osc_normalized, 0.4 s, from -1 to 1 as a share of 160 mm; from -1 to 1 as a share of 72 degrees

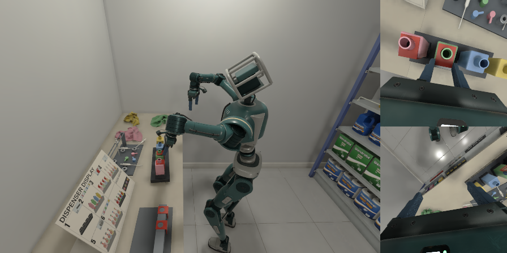R 401 -113 358, 0 0 -100, 0 100 0, 110. L 465 220 152, 30 20 -93, 53 -85 -1, 41. Base. Camera -26 1027 883, 32 -81 -50, -92 -38 4

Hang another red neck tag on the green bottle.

[0.000, 0.000, 0.000, 0.000, 0.000, 0.000, -1.00, -0.001, 0.001, -0.014, 0.000, 0.000, 0.000, -0.02, 0.000, 0.000, 0.000]
